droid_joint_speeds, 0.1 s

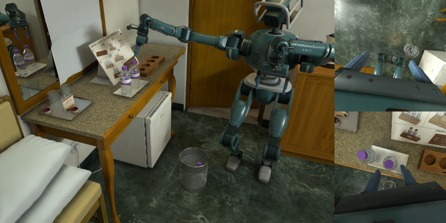R joints 128 84 -100 58 -112 99 -154, 359 -744 998, 17 -29 -94, -85 -53 1, 55. L joints 115 23 -95 84 112 -97 62, 474 81 997, 0 0 -100, 0 -100 0, 110. Torso joints 262. Base. Camera 1710 196 1580, -75 -40 -53, -47 88 0

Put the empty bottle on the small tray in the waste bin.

[-0.16, 0.02, -0.05, -0.03, 0.10, -0.19, 0.03, 0.50, 0.00, -0.01, 0.00, -0.01, 0.00, 0.00, 0.00, 0.00, 0.000, 0.000, 0.000, 0.00]
